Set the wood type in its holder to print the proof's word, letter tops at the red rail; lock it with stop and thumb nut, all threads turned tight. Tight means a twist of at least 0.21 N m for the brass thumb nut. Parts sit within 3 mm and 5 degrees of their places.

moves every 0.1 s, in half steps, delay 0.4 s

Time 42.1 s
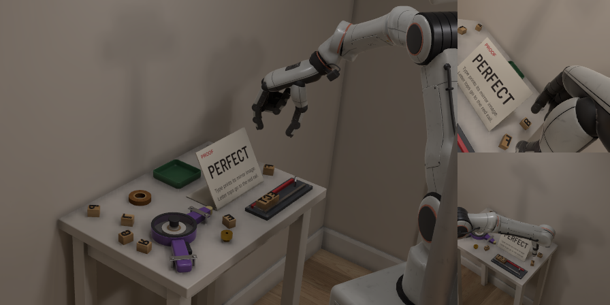C528 R545717699494600493402495518036t522527677i522606678m509562605r486557594l470555585e609621613

R501494498
hold
R501502498500500500500t500504500i500497500
R495512497t500510500i500491500
R490524494t500513500i500488500
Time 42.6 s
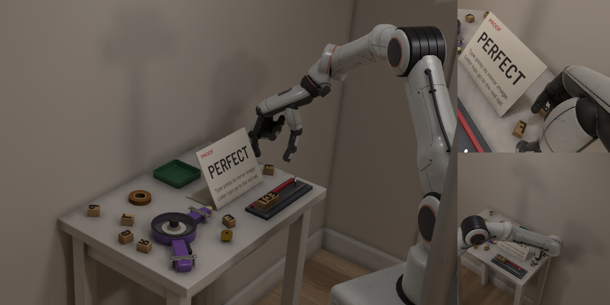C528 R545731701497598483401500517036t522527677i522606678m509562605r486557594l470555585e607628621

R493532493t500512500i500488500
R498532492t499511500i500487500
R500524493t500502499i500497499
R500514496t500506498i500493498m500500497r500501497l500501498
Rt501510497i501490497m500499495r500500496l501500496
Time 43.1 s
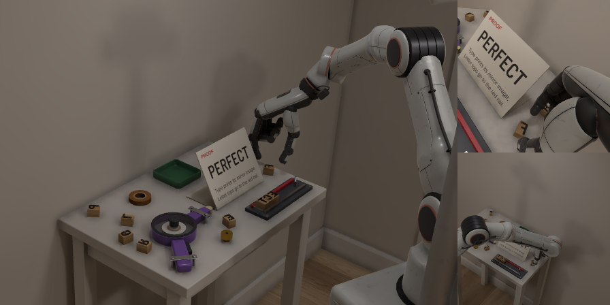C528 R544736700497598483401500516017t522540677i522595678m509562605r486557594l470555585e606629622

Rt501511497m500500495r500500496l501501496
Rm500500495r500500496l501501496
Rt501511497m500500495r500500496l501501496
Ri502491498r500501496
Rm500500496r500501496l500501497
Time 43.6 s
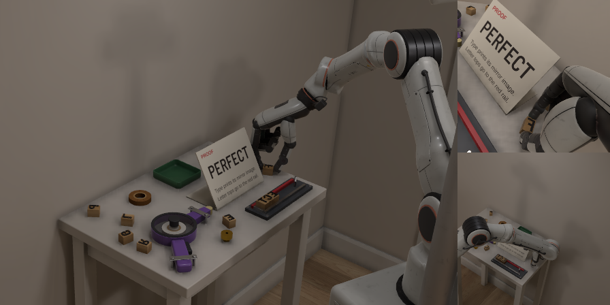C528 R543740699497598483401500517010t522544676i522588678m509562602r486557591l470556582e605630622

Ri501490497m500500496r499501496l500501497
hold
R502488494503502502500m500500496r499501497l500501497
R507464485508504505500
R513448475514506509500m500501497r500502498l500501498
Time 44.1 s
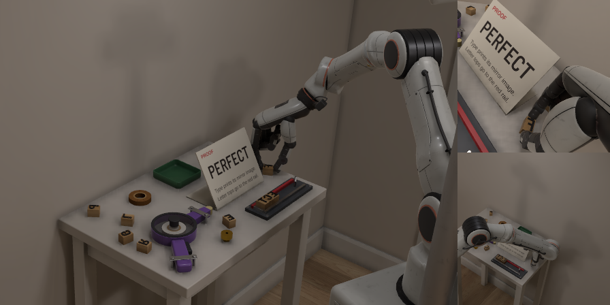C528 R543740699497598483401500517009t522545676i523589678m509562595r486558584l470557576e605630622

R519450462516510512500
R521460452517514511500m500502499r500502499
R522468447518516509500
R519474444517516506500
R521478440518518502500
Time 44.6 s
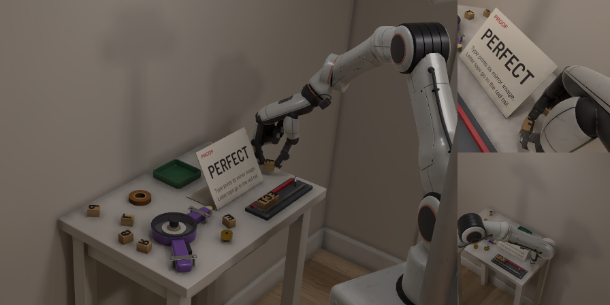C528 R545733696491599491402493520010t522545676i522589678m510563590r486559581l469559573e610620612

R521482433517520499500
R519486425514522497500
R515492424505524496500
R506500423490528496500
R495508445475526498500
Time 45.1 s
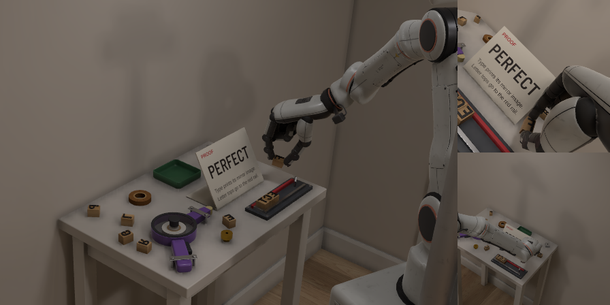C528 R550725682484598511408482534010t522545676i522589678m510564589r486560580l469559572e616607586

R483516475467520500500
R481524497465514499500
R482530505469510497500
R490522505479506499500
R496510502
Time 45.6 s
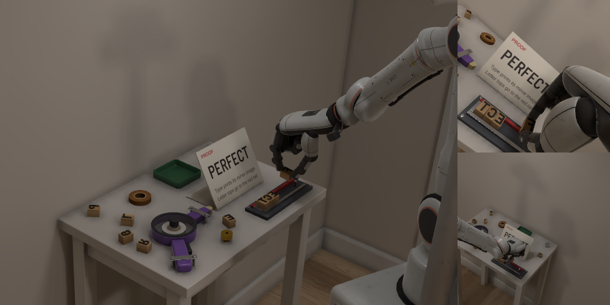C528 R551725664489599507418487556010t522545676i522589678m510564589r486560580l469559572e619603571

hold
hold
hold
hold
R500498500
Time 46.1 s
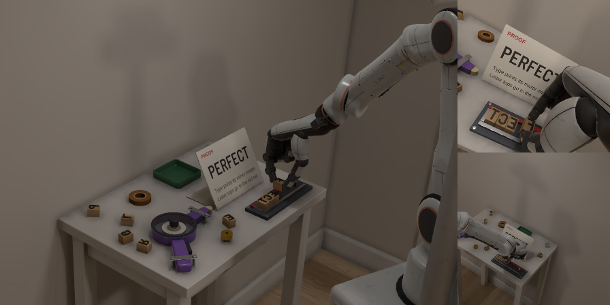C528 R548731664490599488422500563010t522545676i522589678m510564589r486560580l469559572e616605580

hold
R498498499t500510498r499501499
hold
R501498498
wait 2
R503502499
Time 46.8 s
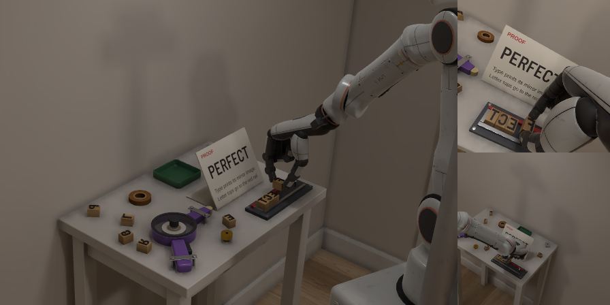C528 R548731664490599489422499563011t521544676i522589678m510564589r486561580l469559572e616605580

R503504499500502500500
R501508498
R501510498
R501510498
R501510498
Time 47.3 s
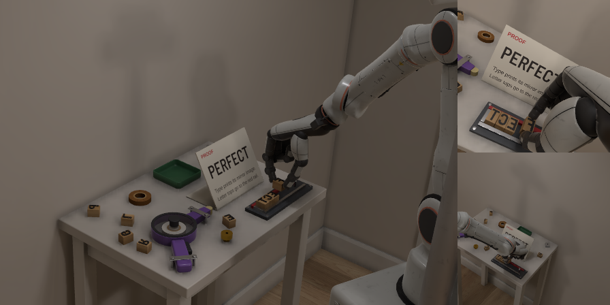C528 R548731664490599489423499563010t521544676i522589678m510564589r485561580l469559572e616605580

R500510496
R499508494
R497508493
R497508493
R497508493
